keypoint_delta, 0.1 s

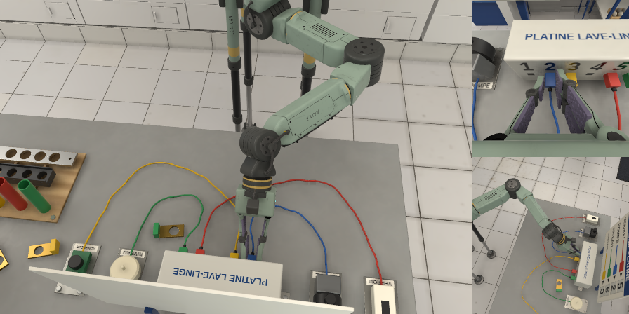R -7 867 358, -9 71 -70, -99 1 14, 19. Camera 928, -4 81 58, 100 5 0

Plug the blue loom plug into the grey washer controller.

R500500501510500498490500501
